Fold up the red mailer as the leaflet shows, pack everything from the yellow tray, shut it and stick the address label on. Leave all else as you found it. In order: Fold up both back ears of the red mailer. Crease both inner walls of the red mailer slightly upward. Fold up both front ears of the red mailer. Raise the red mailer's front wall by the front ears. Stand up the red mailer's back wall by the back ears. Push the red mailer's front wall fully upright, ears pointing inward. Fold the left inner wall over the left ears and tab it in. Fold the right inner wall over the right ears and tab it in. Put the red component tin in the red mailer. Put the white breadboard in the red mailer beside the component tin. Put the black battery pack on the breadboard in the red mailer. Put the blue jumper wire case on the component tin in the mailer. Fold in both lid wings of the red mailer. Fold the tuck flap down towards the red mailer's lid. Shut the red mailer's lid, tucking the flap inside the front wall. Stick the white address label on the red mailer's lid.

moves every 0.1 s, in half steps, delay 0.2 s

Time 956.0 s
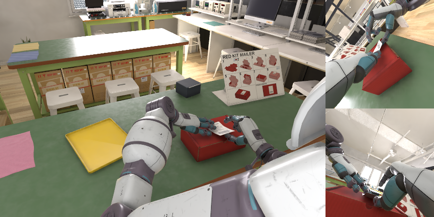C531 R566640440459546579496413549022t522527653i523585655m509554592e685651323 L524658448503596527408513463035t572372591i539322619m507311626e474622319

R515498467t499504500 Li498509510m499503503
R515496467
R510498474t499503499 Li496510511
R506500485 Li496509510
Rt500500499
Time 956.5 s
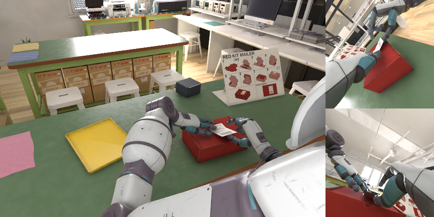C531 R568640435459546578496413549018t522531654i523585655m509554593e688649318 L524658448503596527408513464035t572372591i540322618m506311626e474622319

Rt500499500 Lm500502502
Li497508509
hold
hold
Li498508508m501502503
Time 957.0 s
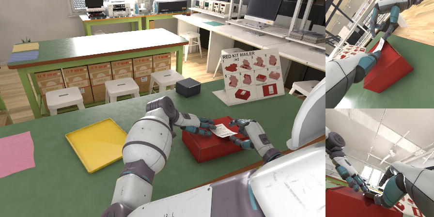C531 R569640432459547578496413550017t521532653i523585655m509554593e689649317 L524658448503596527408513463035t572372591i538322619m505311626e474622319

hold
R500502504
Li498511510
Li497511511
R499502502
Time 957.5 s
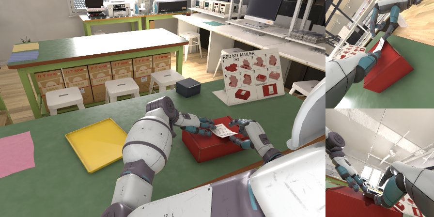C531 R569640433459547578496413550017t521532653i523585655m509554593e689649317 L524658448503596527408513463036t572372591i538322618m506310626e474622319

Lm501502502
L495506502i498512512
L495492502
L495480502
L497474501i499508508m500499499
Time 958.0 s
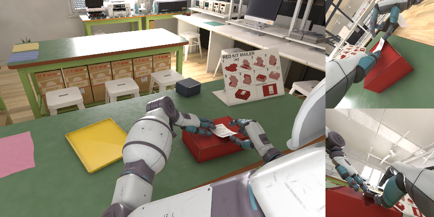C531 R569640433459547578496413550017t521532653i523585655m509554593e689649317 L524658448503596527408513463035t572372591i537323620m506311627e474622319

L500478500i500504504
L500484500i500502502m499498498
Li502492492
Li502490490
L500500500i502491491
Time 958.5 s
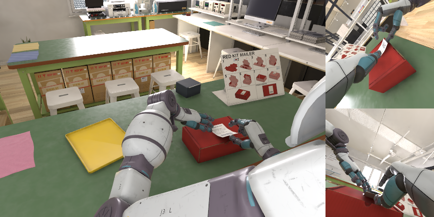C531 R569640433459547578496413550017t521532653i523585655m509554593e689649317 L524653448499597526408509462030t572372591i536333630m507311626e472620321

Le496494500
hold
hold
L469502490
L440502478
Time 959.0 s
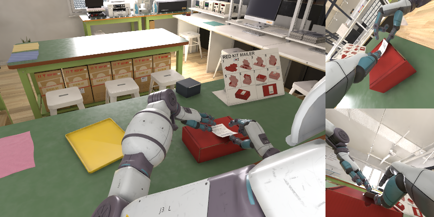C531 R569640433459547578496413550017t521532653i523585655m509554593e689649317 L524652448499597526408509462035t572372591i538323620m506310626e471619321

L434508476
L450520480
L469532490
R501500503 L485540494
R496496509 L496528499
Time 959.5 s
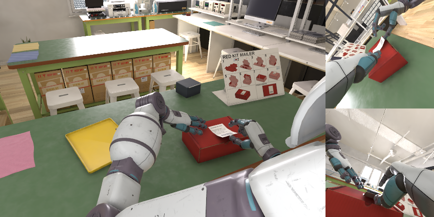C531 R569640433459547578496413550017t521532653i523585655m509554593e689649317 L512654444499597526408509462035t572372591i538323620m506310626e467617315

R493488517 L498516499
R492484520 L500510500i501503504m501501501
R493482519 Lm501502502
R494480515 Li501504505
R496480511 Lm501504504
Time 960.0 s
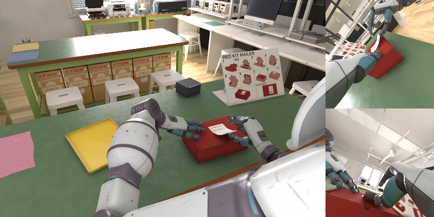C531 R568638436459547578496413550017t521532653i523585655m509554593e687650319 L510659443501596526408511462038t572372591i537320616m505308623e468619313

R498488506 Lm502504504
R499494504 Li501505505m502504504
Li501505506m502504504
Li501506506m502504505
Li501506507m501503504
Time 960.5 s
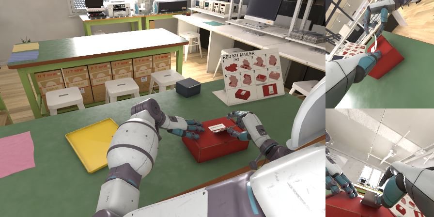C531 R567634438459547578496413550017t521532653i523585655m509554593e685651321 L510658443501596527408512462037t572372591i537321617m506310624e468619313

hold
R499502502 L498510499i502506507m501504505
R499506502
R499508504 Li502507507
R499510504
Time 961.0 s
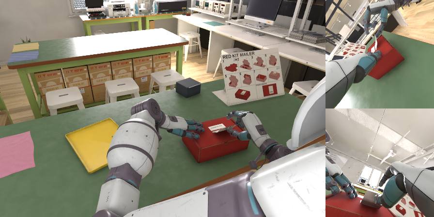C531 R567634438459547578496413550017t521532653i523585655m509554593e685651321 L510658443502596527408512462036t572372591i537322618m506310625e468619313

R499510504 Li501507508
R499512504
R497510503
R499506502
Li501507508
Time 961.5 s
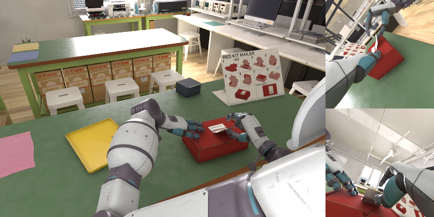C531 R567637439459547578496413550017t521532653i523585655m509554593e685651321 L510658443502596527408512462035t572372591i538322619m506311626e468619313

hold
hold
R497498507485500494500e493504508 L498488499
R496496511472500489500 L499470497i501507507
R494492510468500488500 L507472494m501501502
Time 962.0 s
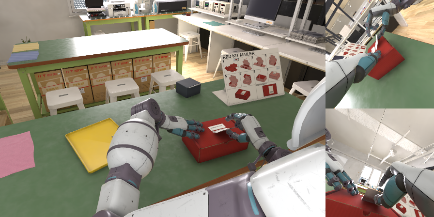C531 R567637439459548578495414550017t521532653i523585655m509554593e685651321 L510658443502596527408513462035t572372591i537322619m506311626e468619313

R495498507470500488500 L517488489i500498498m500498497
R495498507472500489500 L524498484i499495494m499498497
R497498507475500488500 L522502483i499495494m499498497
R497496507475500488500 L514514491
R495496507476500491500 L505526498
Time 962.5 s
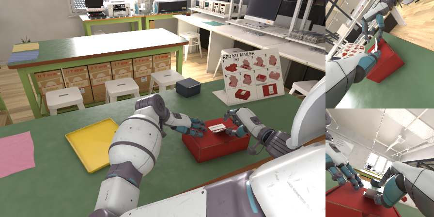C531 R566638441466570562487431571017t521532653i523585655m509554593e683652332 L514654440499597526408509462033t572372591i538325622m507312627e467617312

R495498507478500491500e484504556 L502532501
R498498506480500492500e484502552 L500530500i500499500
R499498504485498494500 L501524498i500501502
hold
Li502503504m501503504
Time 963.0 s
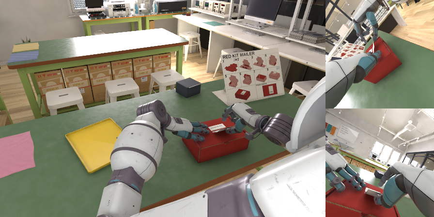C531 R565637442472584547482447583017t521532653i523585655m509554593e680653346 L515659440501596526408511462038t572372591i536320616m505308623e468620311

Li502504505
Li503504505m502504504
Li503506506m502504505
Rt500503500i500497500 L500512500i503506506m502504505
Rt500505500i500495500 L500512500m502504505
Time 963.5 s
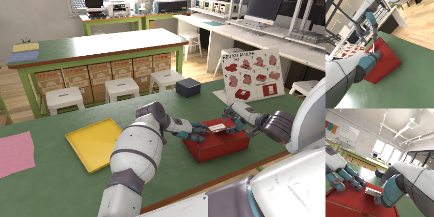C531 R565637442472584546481449584017t521532653i523585655m509554593e679653348 L515659440502596527408513462037t572372591i537320616m505309624e468620310

Li503505506
Rt500504500i500495500
Rt500504500i500495500 Li502505507m502504505
Rt500504500i500495500 Li502506508m501505505
Rt500504500i501495500 Li502507508
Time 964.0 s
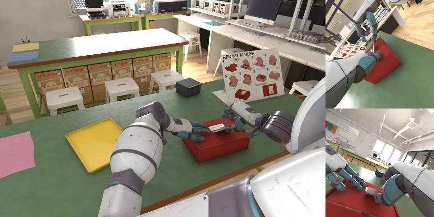C531 R565637442472584546481449584008t521538653i523579655m509554593e679653348 L515659440502596527409513462037t572372591i537321617m506309625e469620310

Rt500504500i501495500 Li502508508
Rt500504500i501495500 Li502508508
Rt500504500i500495500 Li503506506
Rt500504500i500495500 Li503506507
Rt500504500i501495500 Li503507507
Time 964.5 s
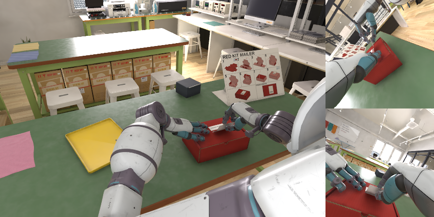C531 R565637442472584546481449584000t521544653i524571655m509554593e679653348 L515659440503596527409514462035t572372591i537322619m506311626e469620310

Rt500504500i501496500 Lm501504505
Rt500504500
Rt500502499i500497499
Rt500505498i501492497m500500498 Li502507508
R499502502t501510496i502488495m500499496 Li502508508
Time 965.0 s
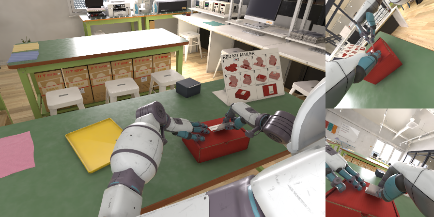C531 R565637442472584546481448584000t522548654i525567656m509554593e679653348 L515659440503596527409514462035t572372591i538322618m506311626e469620310

Rt501511496
Rm500500496 Li502508509m501504504
R498496506m500500496 Li502509509
R493486517m500500496
R492480520m500500496 Li503508509
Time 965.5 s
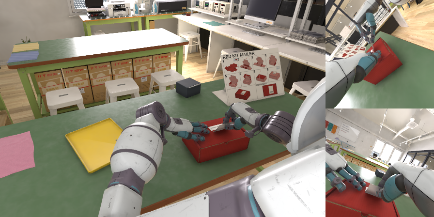C531 R565638442472584546481449584000t522549653i525565655m509554588e679653348 L515659440503596527409514462035t572372591i538322619m506311626e469620310

R493482517 Li503509510
R496484509m500500496 Li502509510m501503504
R499486504 Li502508509
R500490500
Rm500501498 Li502509509m501503503
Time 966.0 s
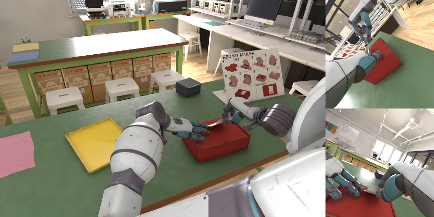C531 R564633445472584546481449584000t522550652i525565655m509554581e676654352 L515659440503596527409514462035t572372591i538322619m507311626e469620310

Li502508508
hold
Li502508509
R500498500507502503500 L496502500496502511500i502509509
R501492496521502506500 L493476506496506511500
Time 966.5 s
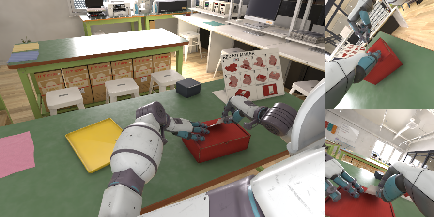C531 R564632445472584546481449584000t522550652i525565655m509555579e675654353 L515659440503596527409514462035t572372591i538322619m507311626e469620310

R502492494531502510500 L489464511496508509500m500502502
R503496493534502511500 L484466513m499499499
R501504492534502511500 L481476510i499495496m499497497
R499508491536504512500e502498417 L477480508i498492493
R499510491534504513500e492498417 L477484510i498494493
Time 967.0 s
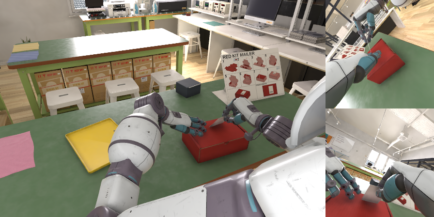C531 R564630445468571563487431571000t522550652i525565655m509555579e678654342 L513652442501597526407510465030t572372591i540331628m507312628e467617314

R498512493532502511500e491498434 L479486511
R500510496525502508500e504498469 L484490507i500498497
R499508497515500506500e513496501 L490494505i500497496
R499504497507500503500e513496511
Re507498509
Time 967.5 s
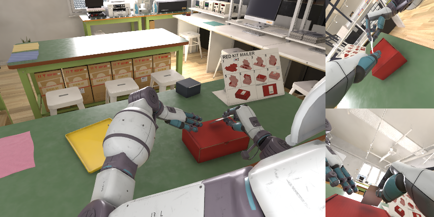C531 R564630444464549580496414551000t522550652i525565655m509555579e678654326 L508648444500597525407509465034t572372591i537325623m506310626e465614316

R500500500
hold
hold
hold
hold
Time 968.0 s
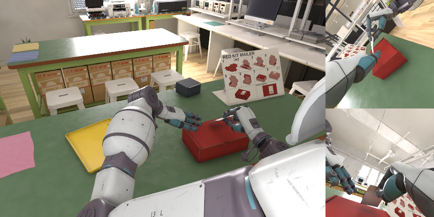C531 R564630444464547580496413549000t522550652i525565655m509555579e680653328 L507648444500597525407509465034t572372591i537325623m506310626e465614316

R501500498
hold
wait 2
R499508508498500506500
R499518513496500509500
R500524504497500507500
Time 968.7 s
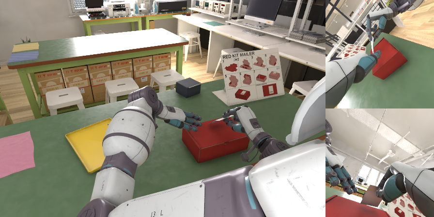C531 R564630444463547580497413549000t522550652i525565655m509555579e680653328 L507648444500597525407509465034t572372591i537325623m506310626e465614316

R503526493 L502500501
R503528486 L516494502
R505528487 L534490507
R504532489 L553490512
R504532491 L568494518
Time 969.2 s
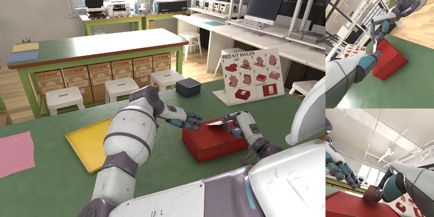C531 R564637443461547580500414551000t522550652i525565655m509555579e680653326 L510648444500597525407509465034t572372591i537325623m506310626e465614317

R503528493 L574506520
R501522496 L565518519
R501512498 L544530513
L521536506502500501500
L506538502
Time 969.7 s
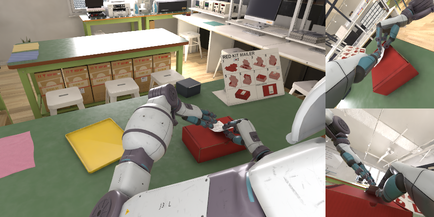C531 R565644441461547580500414551000t522550652i525565655m509555579e682652323 L526649449500597525407509465034t572372591i537325623m506310626e471618324

L500538500
L501538498
Rt502510497i501490497m500501499 L501538498i501498497
L500530500i503499498
L500522500
